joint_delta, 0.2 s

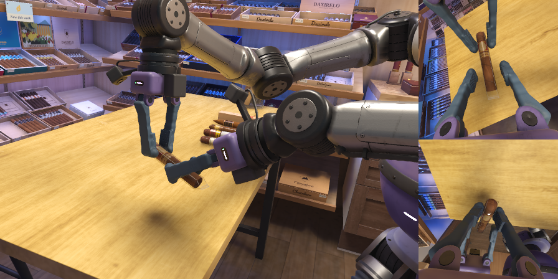R joints 68 15 -39 56 52 -105 84, 646 -196 114, 2 15 -99, -85 -52 -10, 21. L joints 81 9 -98 75 -123 24 -156, 612 -137 97, 48 -69 -54, -85 -51 -10, 46. Torso joints 146. Camera 787 301 307, -41 -86 -32, -91 40 9

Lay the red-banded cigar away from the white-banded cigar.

R488517516512502502522497 L506525507538485515516500
